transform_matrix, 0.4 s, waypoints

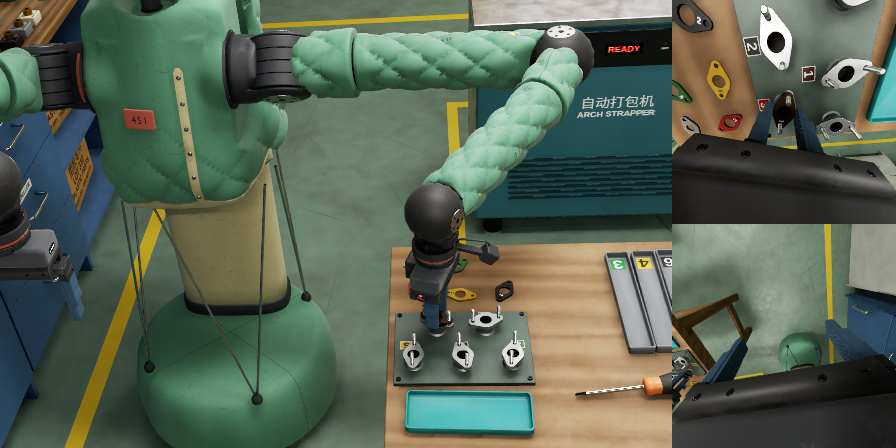R 836 7 1087, 0 0 -100, 0 -100 0, 110. L 599 542 846, 0 0 -100, 95 -33 0, 31. Camera 1693 545 1889, -78 -11 -61, -7 99 -9
right matrix: 1.000 0.001 -0.002 0.836 0.001 -1.000 -0.003 0.007 -0.002 0.003 -1.000 1.087; gripper: 0.110
left matrix: 0.326 0.945 -0.003 0.599 0.945 -0.326 -0.003 0.542 -0.004 -0.002 -1.000 0.846; gripper: 0.031

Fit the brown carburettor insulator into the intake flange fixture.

right matrix: 1.000 0.001 -0.001 0.835 0.001 -1.000 -0.001 0.007 -0.001 0.001 -1.000 1.087
left matrix: 0.375 0.927 -0.001 0.601 0.927 -0.375 -0.003 0.543 -0.004 0.000 -1.000 0.880; gripper: 0.000
